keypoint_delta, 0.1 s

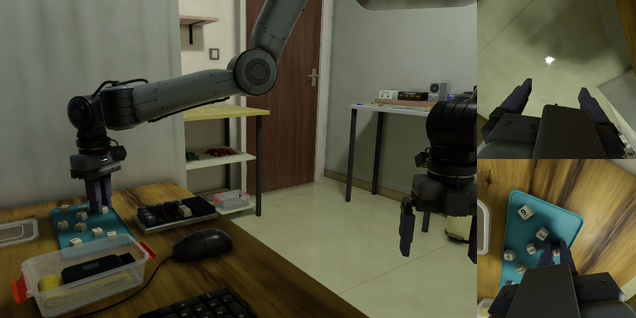R -311 287 739, 0 100 1, 44 -1 90, 17. L 329 288 527, 0 100 0, -97 0 23, 94. Base. Camera 308, 0 24 97, 100 1 0

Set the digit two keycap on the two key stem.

R500492501502500502498500494 L500500500 B500500500
